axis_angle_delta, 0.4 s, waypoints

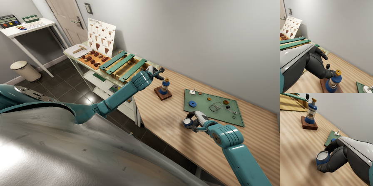R 413 -120 53, -4 23 -97, 99 16 -1, 49, tips 15 12 125, 21 74 126, 4 79 125. L 534 147 205, 60 -51 -61, -64 -77 0, 30, tips 15 -16 124, 15 -78 126, 6 -44 74. Base. Head 30 54. Camera 99 37 607, 51 30 -81, 51 -86 0

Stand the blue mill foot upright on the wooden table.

right position: 0.1 1.7 -0.5; rotation: 0.97 0.11 -0.19 24.8; gripper: 3.5; thumb: 0.1 2.0 -0.3; index: -0.1 -1.4 -0.3; middle: 0.0 -0.7 -0.1
left position: 0.0 0.0 0.0; gripper: 3.0; thumb: 0.0 0.1 0.0; index: 0.0 0.0 0.0; middle: 0.0 0.0 -0.1
head: -0.1 0.0
